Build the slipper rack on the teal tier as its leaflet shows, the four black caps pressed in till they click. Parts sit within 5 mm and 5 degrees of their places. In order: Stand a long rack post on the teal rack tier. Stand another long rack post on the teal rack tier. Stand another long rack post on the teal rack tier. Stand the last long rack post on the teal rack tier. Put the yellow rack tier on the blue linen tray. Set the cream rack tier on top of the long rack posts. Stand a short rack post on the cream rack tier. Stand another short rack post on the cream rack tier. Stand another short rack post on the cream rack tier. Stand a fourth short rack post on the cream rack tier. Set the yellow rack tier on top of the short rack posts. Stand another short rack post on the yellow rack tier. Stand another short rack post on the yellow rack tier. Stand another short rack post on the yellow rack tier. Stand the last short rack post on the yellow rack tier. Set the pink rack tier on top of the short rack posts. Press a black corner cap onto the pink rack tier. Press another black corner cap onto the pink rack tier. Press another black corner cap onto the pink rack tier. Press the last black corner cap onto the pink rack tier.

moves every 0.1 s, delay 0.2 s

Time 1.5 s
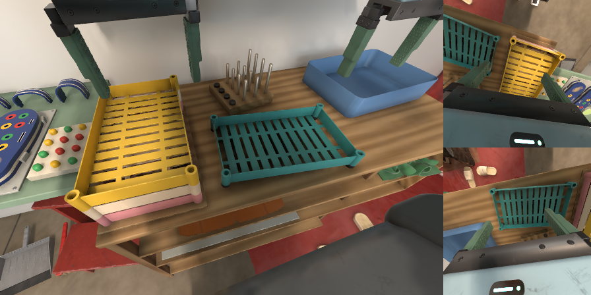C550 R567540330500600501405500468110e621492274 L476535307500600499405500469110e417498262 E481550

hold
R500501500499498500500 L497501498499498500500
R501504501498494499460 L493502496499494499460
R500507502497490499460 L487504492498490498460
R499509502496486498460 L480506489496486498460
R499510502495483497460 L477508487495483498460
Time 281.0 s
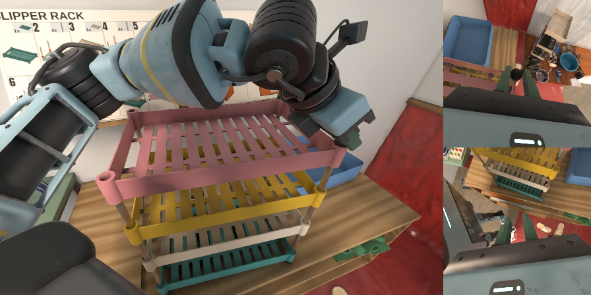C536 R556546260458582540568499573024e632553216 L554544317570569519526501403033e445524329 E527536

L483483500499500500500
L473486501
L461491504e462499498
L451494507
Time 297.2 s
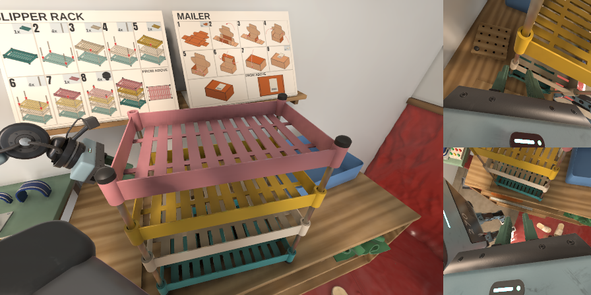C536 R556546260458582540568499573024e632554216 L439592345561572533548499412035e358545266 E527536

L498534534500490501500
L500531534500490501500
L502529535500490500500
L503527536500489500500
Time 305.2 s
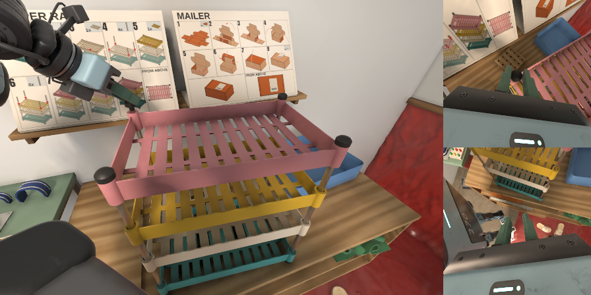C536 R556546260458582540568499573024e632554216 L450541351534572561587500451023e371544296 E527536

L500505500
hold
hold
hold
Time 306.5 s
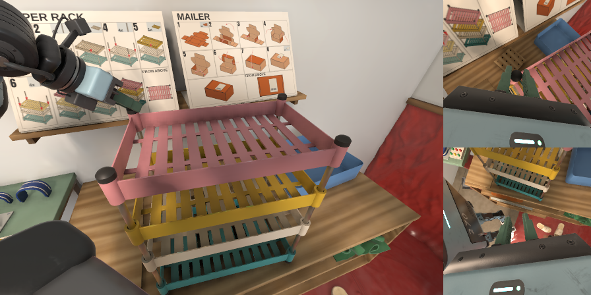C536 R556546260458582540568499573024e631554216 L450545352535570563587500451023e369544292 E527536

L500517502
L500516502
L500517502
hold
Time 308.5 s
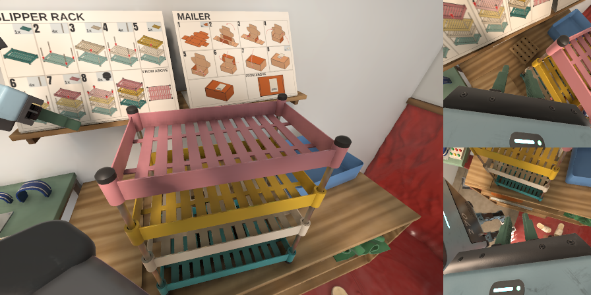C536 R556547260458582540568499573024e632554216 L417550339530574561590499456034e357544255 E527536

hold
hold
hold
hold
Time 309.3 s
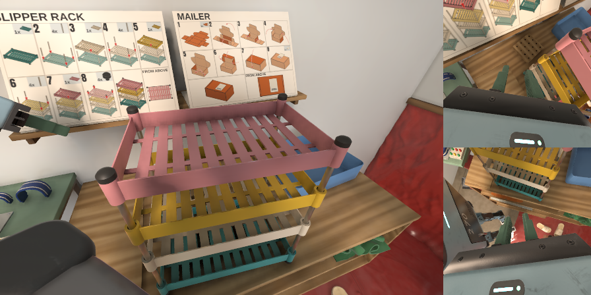C536 R556547260458582540568499573024e632554216 L413552338529574560590500457034e357545248 E527536

hold
hold
hold
hold
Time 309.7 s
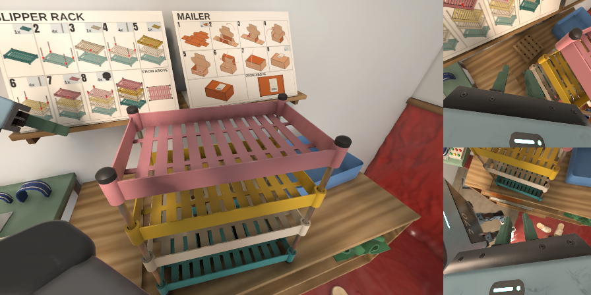C536 R556547260458582540568499573024e632554216 L413552338529574560590500457034e357545248 E527536

done
